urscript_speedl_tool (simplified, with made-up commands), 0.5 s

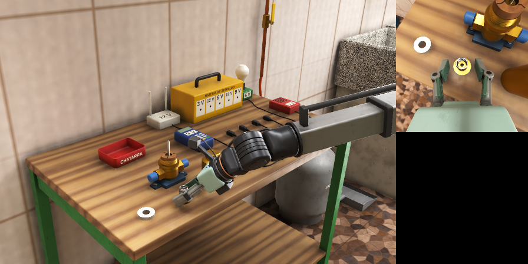R -25 582 887, -67 69 27, 38 0 93, 56. Camera 602, 1 42 91, 100 -2 0

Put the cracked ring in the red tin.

speedl(in_tool([0.049, 0.010, -0.035, 0.00, 0.00, 0.00]), a=5)
rq_move(106)
